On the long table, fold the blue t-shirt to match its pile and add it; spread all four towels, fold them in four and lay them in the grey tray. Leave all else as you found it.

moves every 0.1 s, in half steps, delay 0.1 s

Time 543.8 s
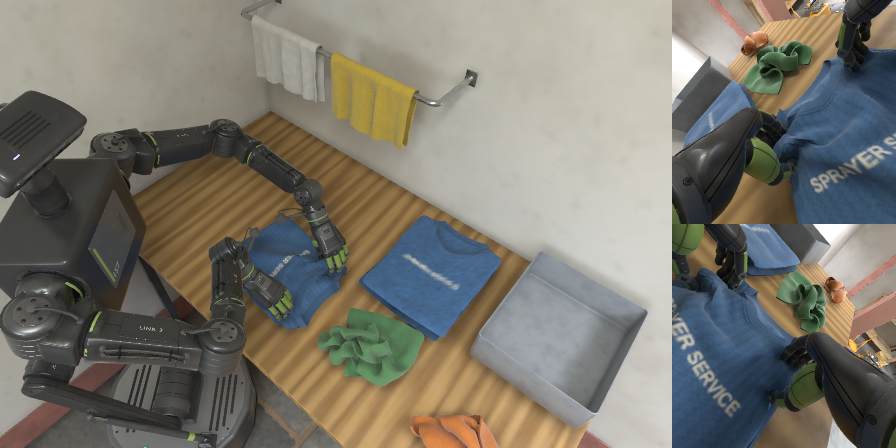C550 R458774410501600500591499459050t515515625i521580625m504580625r488580621l472581609e444706348 L493773445501600500444501583039t515477624i521424625m504421625r488425622l472423609e420707507

Ri500495499m500498499r500496500l500496500 L496508501t500508500i500497500l500496500
Ri500495500r500497500l500497500 Lt499508500i500497500
R498506497t500503500m500498500r500497500l500497500 Lt499507500i500497500m500501500
Rt500501500i500498500r500497500 L497506499t499506501
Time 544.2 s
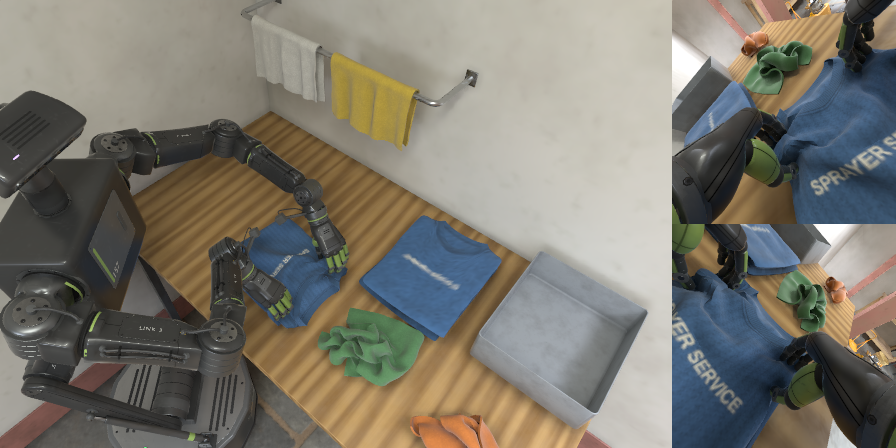C550 R458774410501600500591499459042t515521624i521578625m504579624r488575621l472576609e444706348 L493773446501600500444501583046t515483624i521423625m504421625r488422622l472419609e420707507

Lt500502501i500500501m500503500r500502500l500502500
Rt500501500m500499500r500499500 Lt500495500i500501500m500501500r500505500l500506500
Rt500499500r500502500l500502500 Lt501487498i500505499m500503499l500505500
Rt500498500m500498500r500503500l500503500 L496508501t501481497i500508499m500505499r500504500l500504500
Rt500499500r500501500l500501500 Li500508499r500503500l500502500
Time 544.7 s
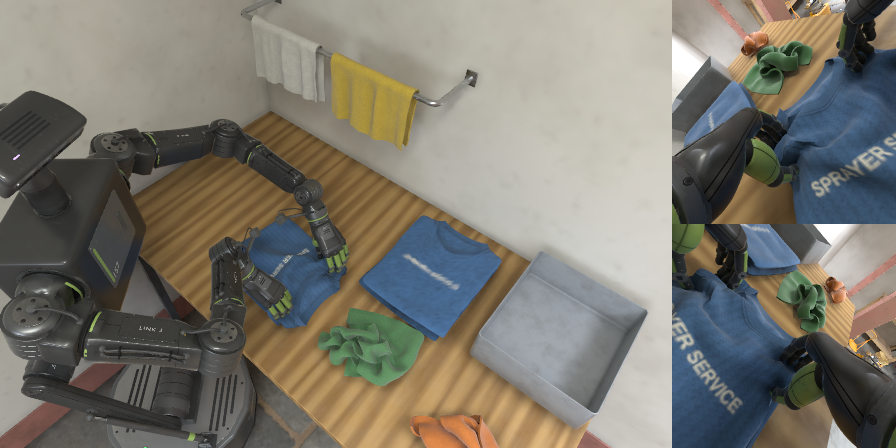C550 R458774410500600500591500459043t515520624i521577625m504578625r488574621l472576609e444706348 L493773446501600500444501583041t515479624i521425625m504422625r488426622l472424609e420707507

R496508498t500505499i500498500m500499500r500499500l500498500 Lt501484497i500510499m500506500r500503500l500503500
Rt501513498i500494500m500498500 Lt501490498m500505500r500504500l500504500
R496506498t501521495i500490498m500496499 Lt500496499i500505499r500504500l500505500
Rt502521495i500488498m500495499r500499500 Lt500500501i500502500m500503500r500505500l500504500
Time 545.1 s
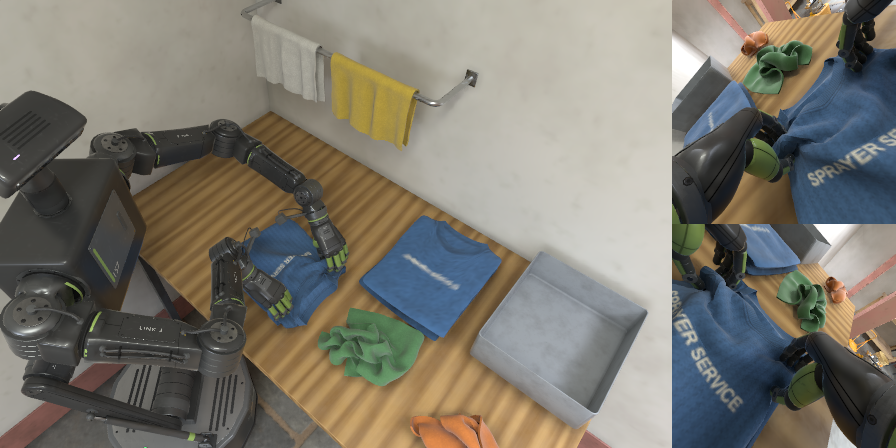C550 R458774410501600500591499459032t516529623i521574625m504576625r488573621l472575609e444706348 L493773446501600500444501583021t516467622i521432624m504428624r488431622l472429609e420707507

Rt502522493i499486497m500492499r500497500l500498500 Lt500502501r500502500
Rt501514495m500493499r500496500l500497500 Lt499508502i500499501m500501501r500499500l500498500
R496506498t500511496i500490498m500493499r500495500l500495500 Lt499503501m500499501r500501500l500501500
Rt500505499i500492499m500495500r500495500l500495500 Lt500497500i500501500m500501500
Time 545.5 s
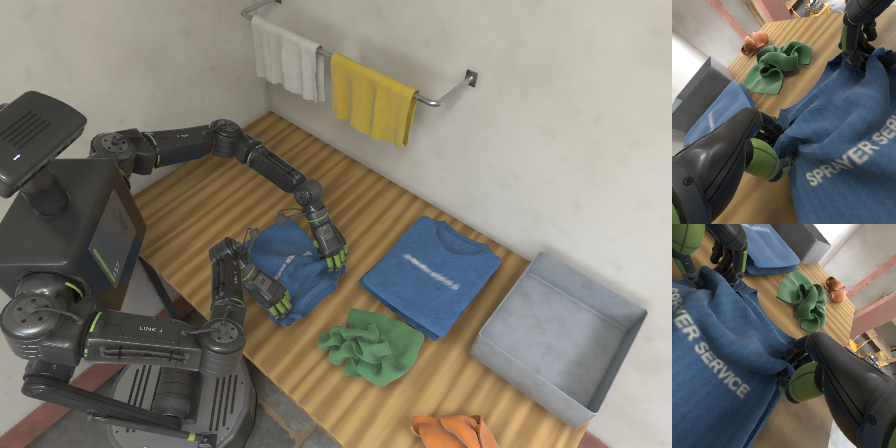C550 R459774410501600500591499459009t517544619i521566623m504570623r488570621l472572609e444706348 L493773445501600500444501583025t515471623i521432625m504429625r488432622l472430609e420707507

R496506498t499501501i500495500m500497501 Lt500494499i500502500
Rt499499502i500496500r500496500l501497500 Lm500502500
Rt499499501m500497500r500496500l501497500 Lt501489497i500505499m500504499r500501500l501501500
Rt499499501 Lt501486496i500508498m500505499
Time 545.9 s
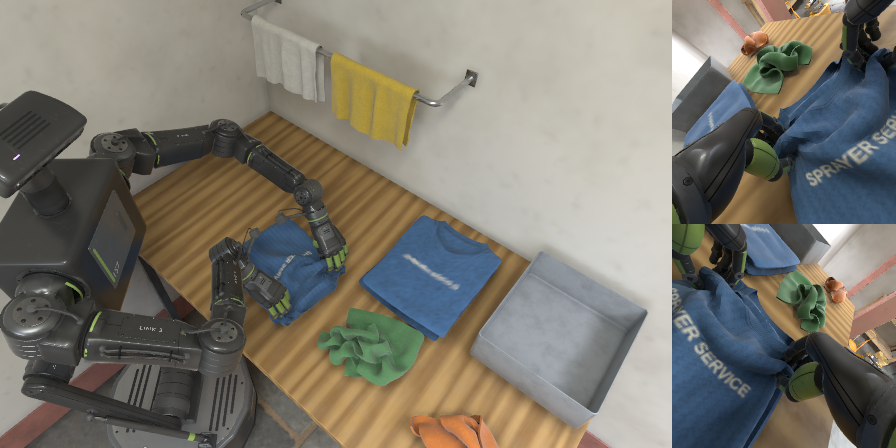C550 R459774410501600500591499459010t517541621i521565624m504568624r488565622l473567609e444706348 L493773446501600500444501583019t516466623i521433625m504430624r488434622l472432609e420707507

Rt500506498i500493498m500496499r500497500l500498500 Lt502477491i500513496m500507498l500501500
Rm500496499 Lt503475489i499515495m500507498r500501500l500501500
Rt501517492i499487496m500493498l500499500 Lt503474488i499516495m500508498r500502500l500502500
Rt502521490i499485496m500492498l500499500
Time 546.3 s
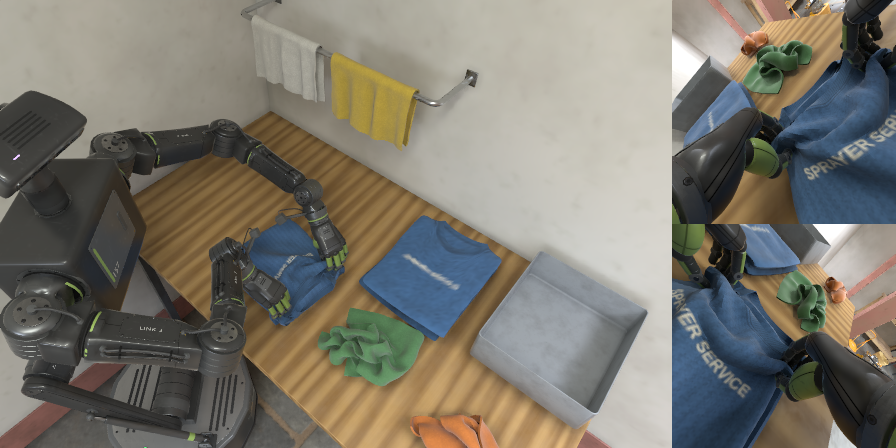C550 R459774410501600500591499459006t517543620i521564624m504566624r488564622l473565609e444706348 L492773446501600500444501583007t516457621i521436624m504435624r488436622l473434609e420707507

Rt502522489i499484495m500491498 Lt503477488i500517495m501508498r500502500l500502500
Rt502522488i500483494r500498500l500499500 Lt503476488m501508498r500503500l500503500
Rt502523488i500482494m501491497r500497500l500498500 Lt503476487i499518494m501509497
Ri500481494m501491497r500497500 Li498518494r500503500l500503500
Rl500498500 Lt503475487i499519494m500509497
Rt502523487m500490497r500497500l500498500
Rt502524487i499480493 Li499519493m500509497l500501500
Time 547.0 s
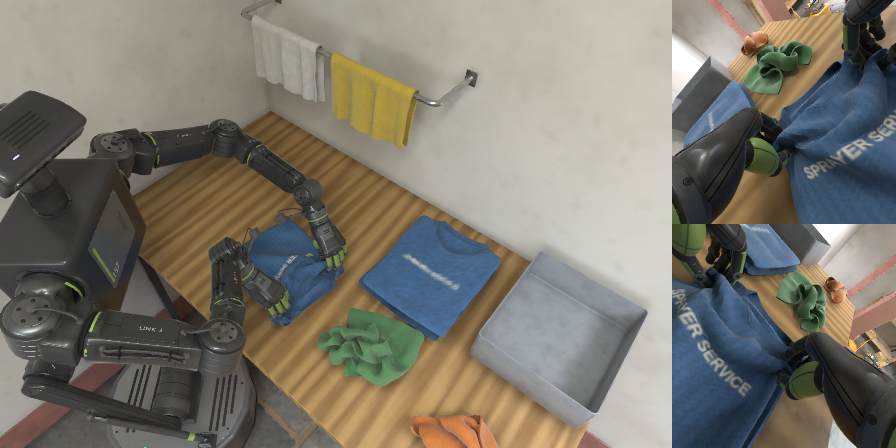C550 R459774410501600500591499459004t518545621i522564625m504564625r487561622l472561609e444706348 L493773446501600500444501583005t517457621i521437625m504436624r488440622l472439609e420707507

R496506498 Lt503474486i498520493m500510497r500502500l500501500
Rr500497499l500499500
Ri498480492m500490496l500499500 L497506499l500501500
Rt501525486i498479492 Lt503473485i500520492m501510496l500501500
hold
Ll500501500
Li498520492
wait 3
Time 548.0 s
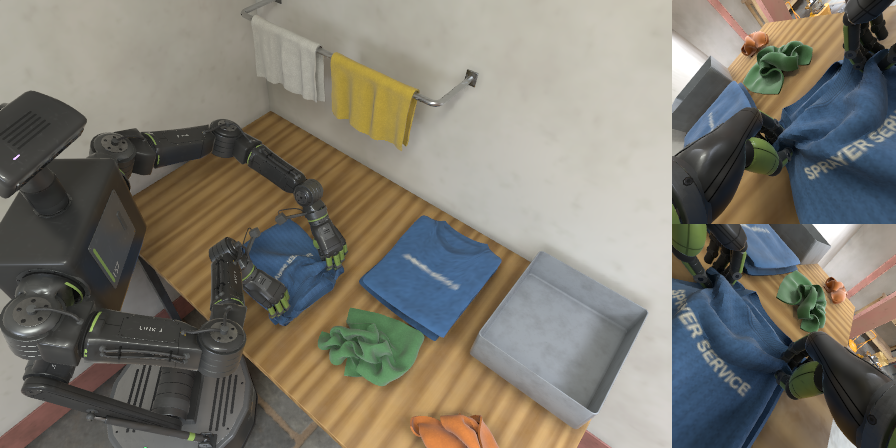C550 R459774410501600500591499459004t518545621i522564625m504563625r487559622l472560609e444706348 L492773445501600500444501583005t516457622i520438625m504437625r488442622l472441609e420707507

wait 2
R494500499 L496498501
R496490501 L494488502
R494482502 L495480503
R494474502l500499500 L495472503r500501500
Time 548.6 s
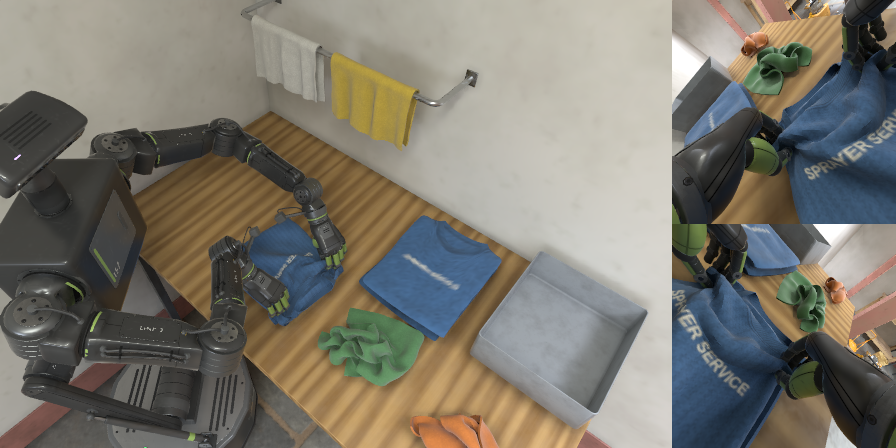C550 R458772411500600500591500459003t518545621i522564625m503562625r487559622l472560609e444705348 L492771446500600500444500583004t516456621i520437625m504437625r488442622l472441609e419706508

R492468503501500497500r500499500 L492466503499500498500
R491464501499500496500 L492460503496500498500
R492462503497500495500 L492460503495500496500
R492462503496500493500 L493460504493500497500
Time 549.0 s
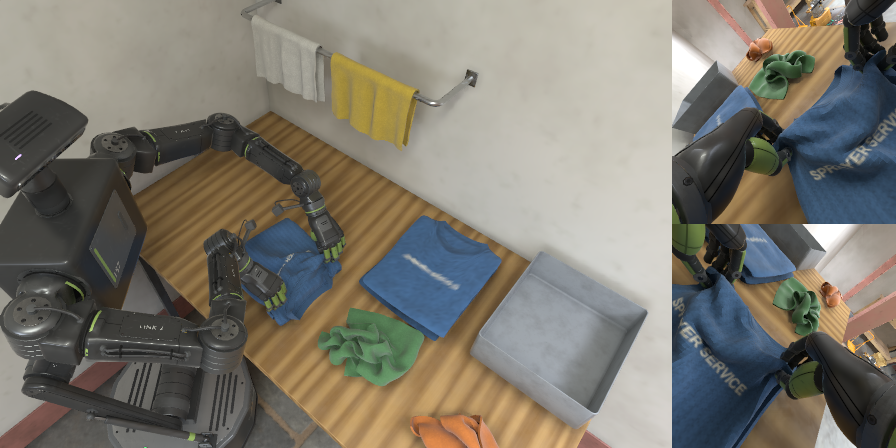C550 R457765412503600499591497459003t518545621i522564625m503562625r487558622l472559609e445702349 L491763447502600498444503583004t516456621i520437625m504437625r488442622l472441609e417703511

R492466503497500492500e504480514 L493464504493500497500
R492470503498500494500e504480514 L492470503495500496500
R492474503497500495500m501490496e504480514 L494474502495500496500i500521492
R493478500497500495500e504478514 L494478502496500498500
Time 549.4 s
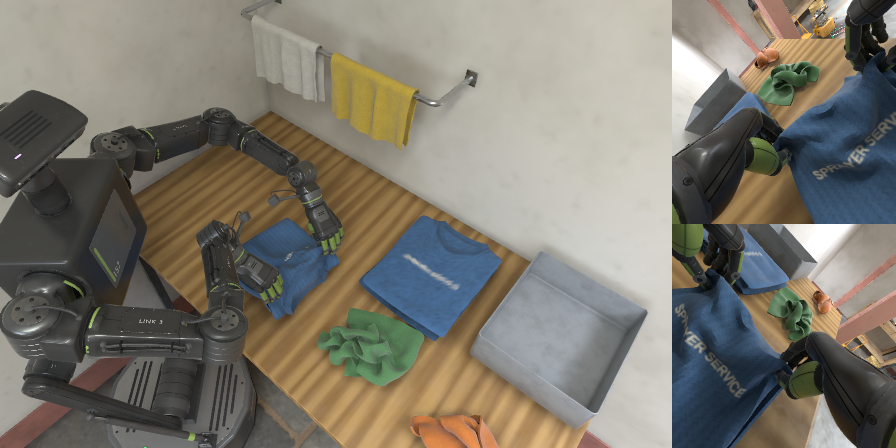C550 R456758413508600496591491459003t518545621i522564625m504562625r487558622l472559609e446698352 L490756448505600493445509583004t516456621i520437625m504437625r488442622l472441609e415701514

R496486501r500499500 L496486501497500499500
R497494499 Lm501510496
hold
hold
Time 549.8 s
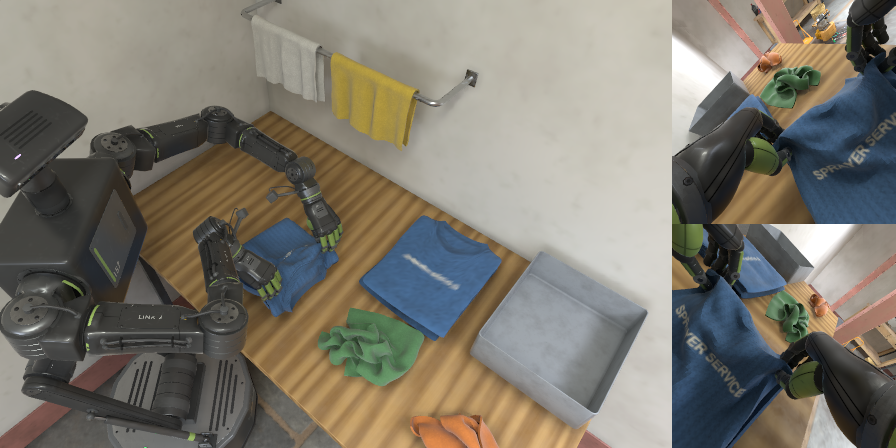C550 R456757413509600496591490459003t518545621i522564625m504562625r487558622l472559609e446696353 L490756448505600492445510583004t516456621i520437625m504437625r488442622l472441609e414701515

L498496497
hold
R498498497
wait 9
R498488497499500498500e503482505 L496486501498498497500
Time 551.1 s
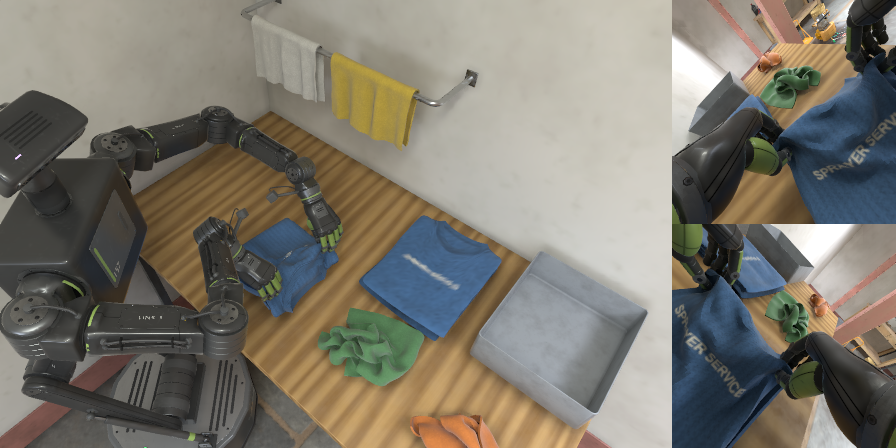C550 R456757413509600496591490459003t518545621i522564625m504562625r487558622l472559609e446696353 L490756448505600492445510583004t516456621i520437625m504437625r488442622l472441609e414701515

R496476498495498496500e505470508 L494476502497496495500
R496468498494496494500 L492468503496496493500
R495466496494496494500 L491466501497496492500
R497464495491496494500 L489462502497494492500
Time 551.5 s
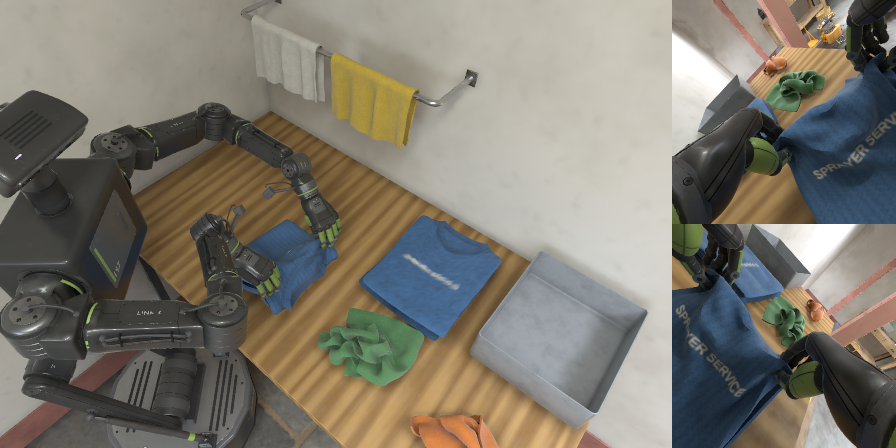C550 R455750412513599492591485462003t518545621i522564625m504562625r487558622l472559609e447691354 L488749449511599489443515580004t516456621i520437625m504437625r488442622l472441609e411699518

R497460495491496494500 L490458499495494492500
R496456493490494492500e502462513 L488454500493494490500
R496452493490494492500e501444516 L486452500493494490500
R496452491492492491500e499438510 L486450500493492490500l500501500e488490508
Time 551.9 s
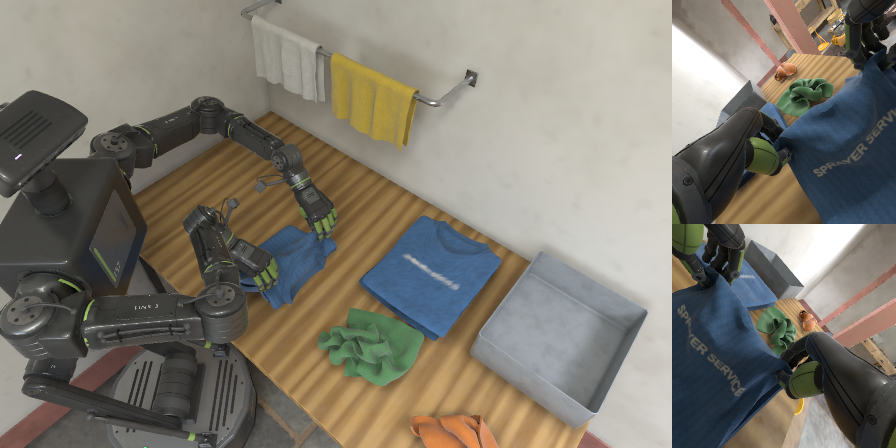C550 R455742411518597486592478467003t518546621i522564626m504562625r487558622l472559609e447683357 L487741449517597486441522577004t516456621i520437625m504437625r488442622l472441609e406696522

R498450489492490491500e499440503 L486448500493490490500e478484517
R497452488492488491500e497448499 L484452498493488490500e476482518
R498450487493488490500i498478492e497450495 L486448497492488488500e478482514
R500456486493490490500e498458489 L485456495493490490500
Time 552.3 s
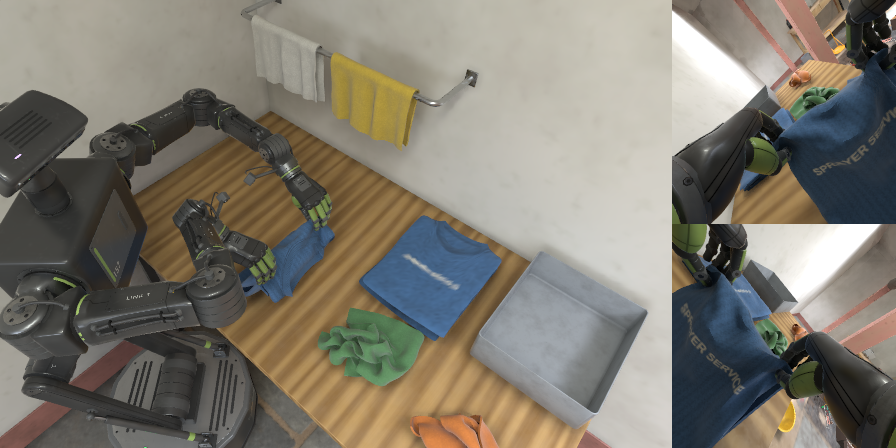C550 R456731409526595482592470476002t519546621i521564626m504562625r487558622l472559609e447671356 L484730449526595482436531571004t516456621i520437625m504437625r488442622l472442609e401692525

R502458484495490492500e495462489 L485460495495490492500
R502464484495492492500t501525486e495464489 L487464494496490493500
R500468486496492493500r500499500e491456494 L488466493496492493500
R501470487496494493500l500499500e491456494 L490470495497494495500
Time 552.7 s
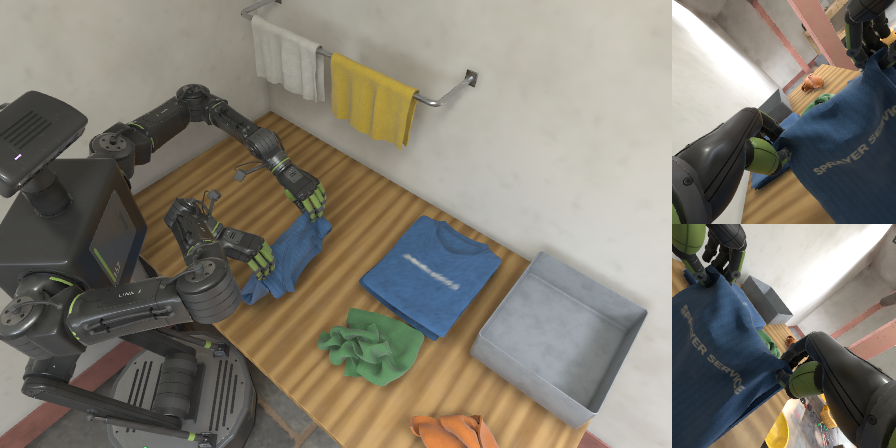C550 R457724406533593481592464484002t518546621i520564626m504562625r487557622l472559609e446662354 L482722448533592481434537565004t516456621i520437625m504437625r488442622l472442609e398691527

R500474488497494495500i500477491e491462494 L490474495497494495500
R499484491498496497500 L493484497
Rm501490496
Rt501525486
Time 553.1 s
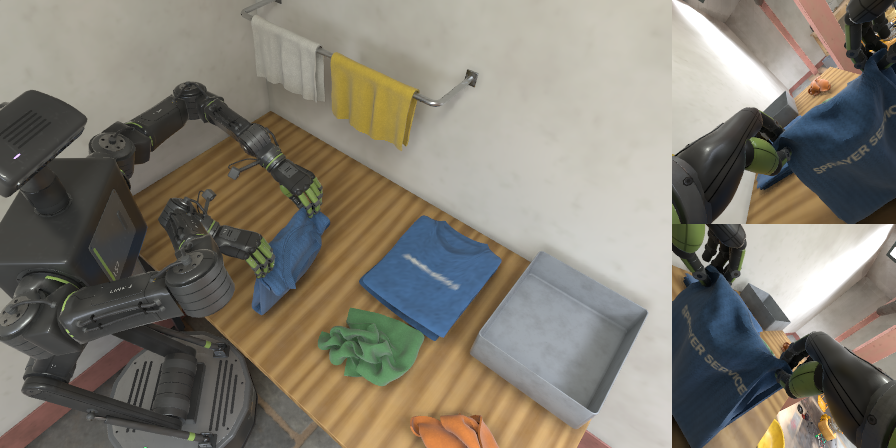C550 R457720405536591480591461487002t519546621i522564626m504562625r487557622l472558609e444657353 L481719448536591480433540562004t515456621i520437625m504437625r488442622l472442609e396690528

L498498497
Rm500489496
hold
Rr500499500
Rm500489495
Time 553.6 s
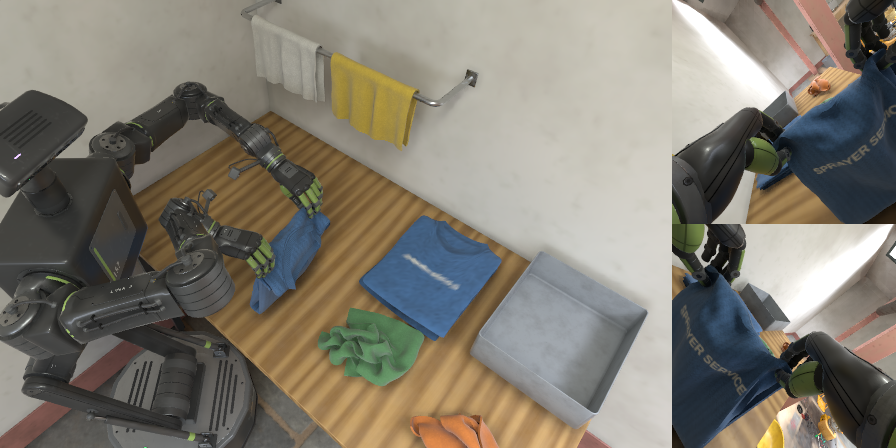C550 R457720405536591480591461487002t519546621i522564626m504562626r487556622l472557609e444657353 L481719448536591480433540563004t515456621i520437625m504437625r488442622l472442609e396690528

Rl500499500
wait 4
R501488494499498498500e495484496 L497488495499496498500
R505480490498494497500e489468490 L496478493498492497500
R505476485498492497500e484454487 L495474492498492494500
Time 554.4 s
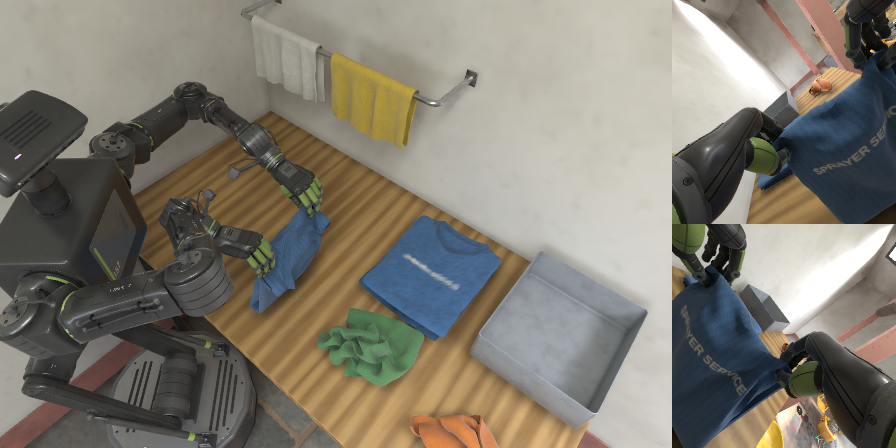C550 R458718404537591480591460489002t519546621i522564626m504562626r487556622l472557609e443654352 L481717448537591480432541560004t515456621i520437625m504437625r488442622l472442609e396690528

R506474484498492494500e481448486 L493472490498492494500
R506470484498492494500e478448485 L493470490498490494500
R508470483498490494500e481458479 L495470489498490494500
R508468480496488493500 L494466487498490494500
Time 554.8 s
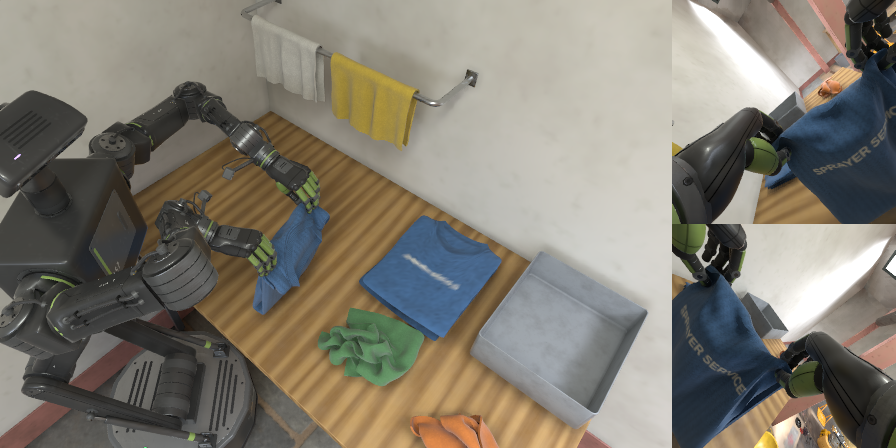C550 R461712401543589482590456497002t520546621i522564626m504562626r487556622l472557609e439643348 L480710446543588482429545554003t515456621i520437625m504437625r488442622l472442609e397689528

R512464478496488493500 L493464486496488493500
R512464475497488492500t500525486 L491464482497488492500
R514462474497488492500 L492462481497486492500
R514460474497486492500 L491460479497486492500
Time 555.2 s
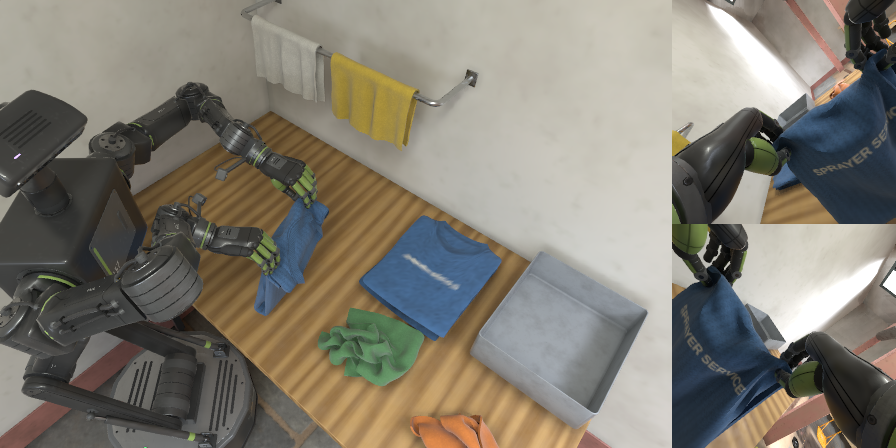C550 R464705397548586484588452506001t520547621i522564626m504562626r487556622l472557609e436638338 L480704443549586484427550547003t515455621i520437625m504437625r488442622l472442609e400690526

R513460472496486491500i498476491 L491460479497486492500r500501499
R515460471498484489500 L492462477499484491500t505474486
R516460470499484491500t500525486 L491462475500484493500
R517462467500484493500m501489495r500499500 L490462473500484493500
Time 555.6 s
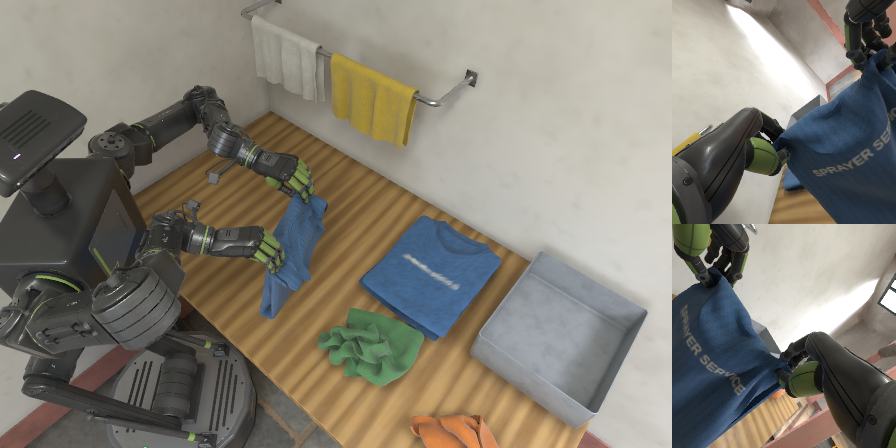C550 R468697391555583488583447516001t521547621i523564626m504562626r487556622l472557609e431635325 L478695438555583488426555538003t515455621i520437625m504436625r488443621l472442609e407690522

R515464469500484493500 L490464473500484493500
R514466470500486493500 L490466473500486493500
R515468471498488494500 L491468475499486496500
R514472474498488494500 L492472477499486496500
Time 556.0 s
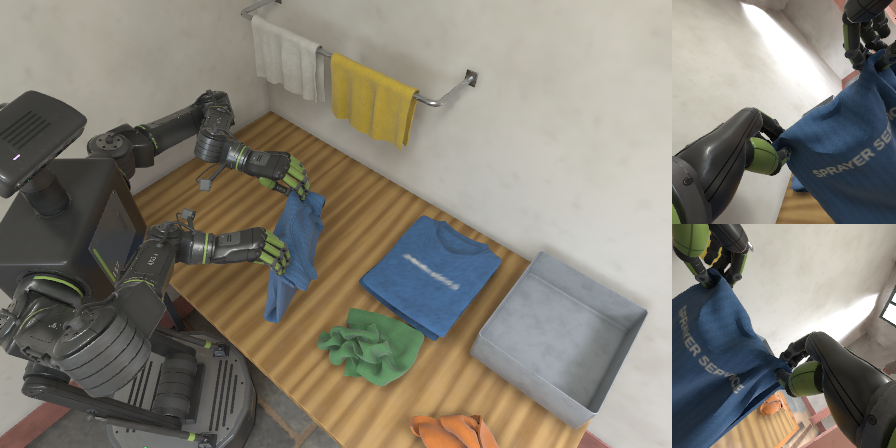C550 R472690385560580494578443525001t521547621i523564626m504562626r487555622l472557609e424635310 L477688433560580494424559529003t514455621i520437625m504436625r488443621l472442609e417689515

R512474475501488494500m500489495 L492476477501488494500
R509476477499490496500 L493478478501490494500t505474486e536486467
R508478480499490496500 L493478478499490496500e532480469
R510480482499490496500 L493480483499490496500m500512495e530486469
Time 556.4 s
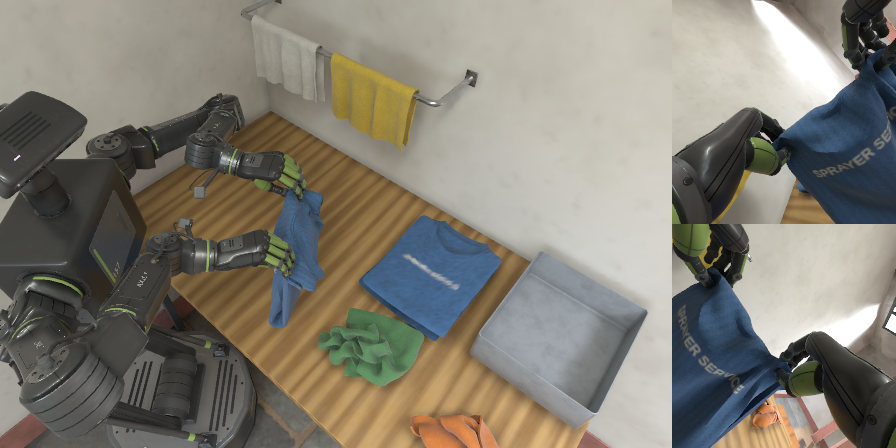C550 R475685380563578499574441532001t521547621i523564626m504561625r487555622l472557609e418638300 L476684429563578499424561523003t514455621i520437625m504436626r488443621l472442609e425686508

R508480483499492496500 L495482484499492496500e525490469
R502488489501496497500 L496490491r500501500
L496494498i499522491
hold
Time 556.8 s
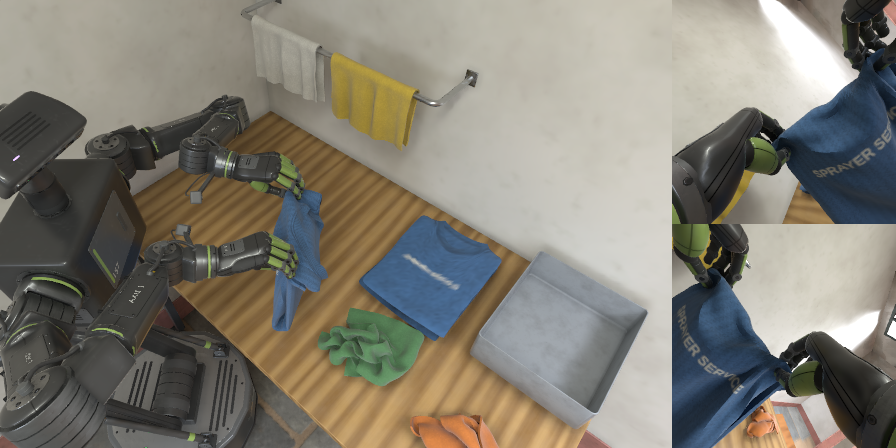C550 R477683378564577501572439535000t521547621i523564626m504561625r487555622l472557609e415639295 L476681427564577501425563520003t513455621i519437625m504436626r488443622l472442609e429685504

Lt506474485
R498498501
L497498499i502522492
hold
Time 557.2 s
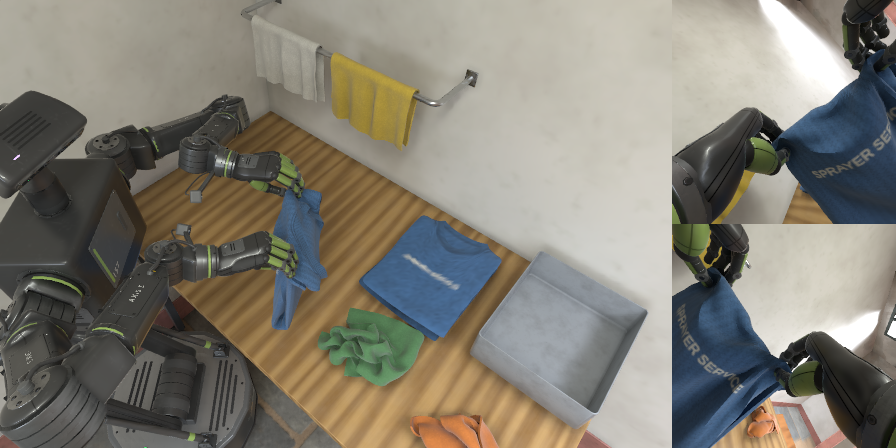C550 R477683378564577501572439535000t521547621i523564626m504561625r487555622l472557609e416640295 L476681427564577501425563520003t513455621i518438625m504436626r488443622l472442609e429685504

R498498501
Lt506473485r500501500l500501500
hold
hold
Lm501513495
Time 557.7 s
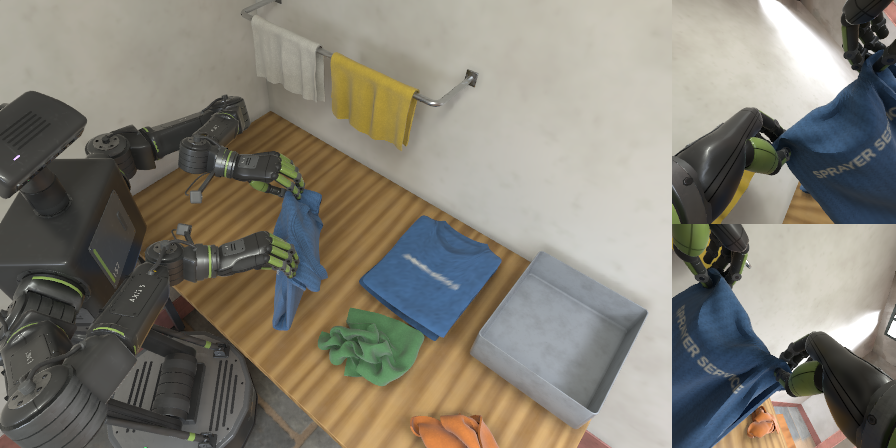C550 R477683378564577501572439535000t521547621i523564626m504561625r487555622l472557609e416640296 L476681427564577501425563520003t514455621i521438626m504436626r488443622l472442609e429685504

Li499522491 B501497502
B504492508
Lr500501500 B508485515
B512477522
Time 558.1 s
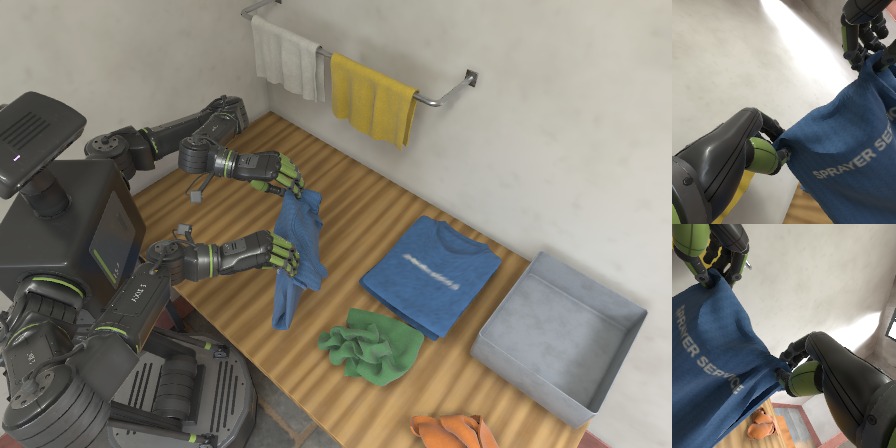C550 R479683378564576503570439537000t521547621i523564626m504561625r487555622l472557609e420640294 L477681427564576503424563517003t514455621i520438626m504436626r488444622l472443609e428685503

B515470528
R502500492 B518465534
B521459540
B524454545
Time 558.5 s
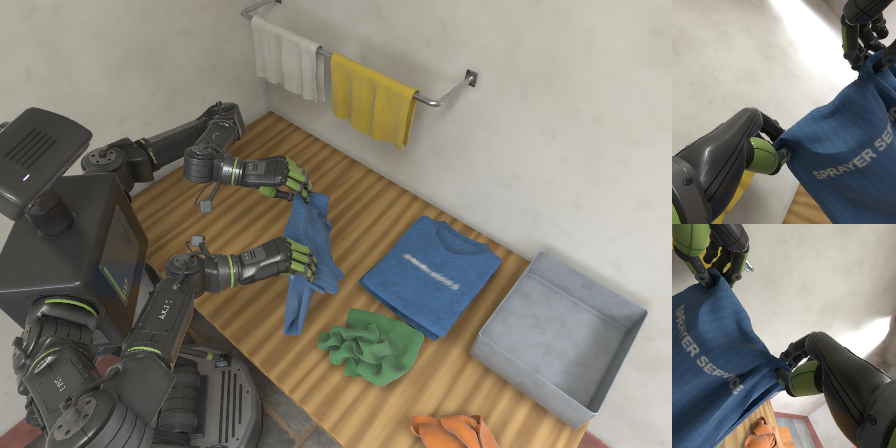C550 R489683375564577509567439543000t522547621i523564626m504561625r487555622l472557609e439640286 L482681423564577509423563510003t514455621i520438626m504436626r488444622l472443609e426685494

B526450549
B529446552
B531443556
B533441558
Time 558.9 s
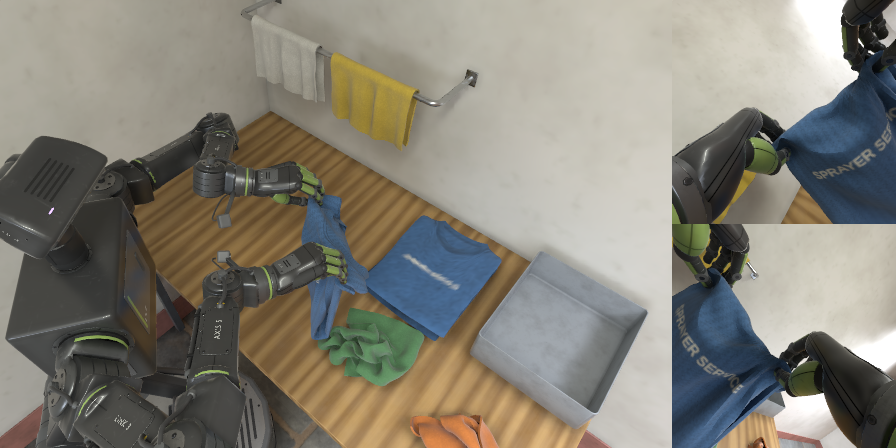C550 R507683374561577520558439555000t522547621i523564626m504561625r487555622l472557609e469640278 L491681420561576520422563497003t513455621i520438626m505436626r488444622l472443609e423685482

B534438561
B534438561
Rl500499500 B534438562
Rt498525485i497475490 B534437562
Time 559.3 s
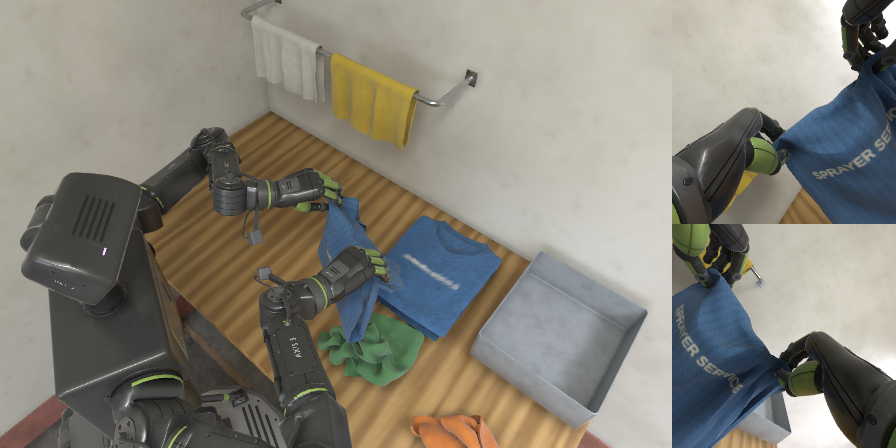C550 R526683376556577531547439564000t522548621i523564626m504560625r487555622l472557609e506640274 L502681418556577531424563482003t513455621i520439626m505436626r488444622l472443609e424685466

Lt507472485 B533439560
B532442557
L496498501 B530445554
B528447551
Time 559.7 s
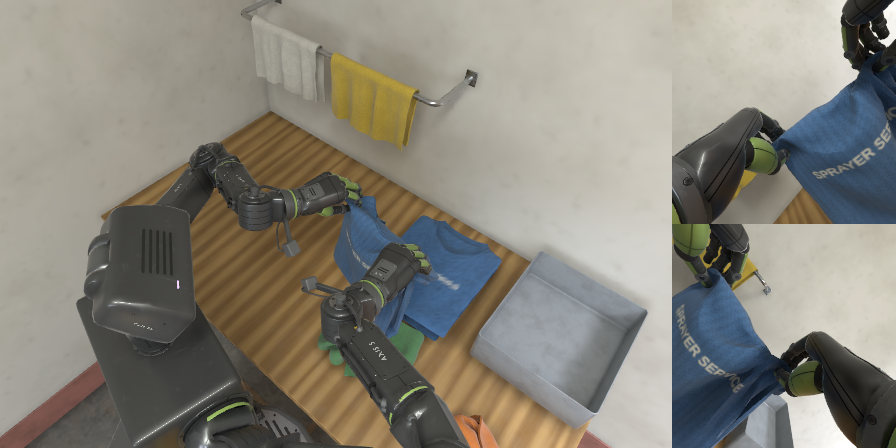C550 R541683380551577540536439571000t522548621i521564626m504560625r487555622l472556609e541640277 L511681418551577539428563471003t512455622i520439626m505436626r488444622l472443609e426685452

Lr500501499l500501500 B525452547
B523457542
B520462537
Rt498525486 Lr500501500 B516468531
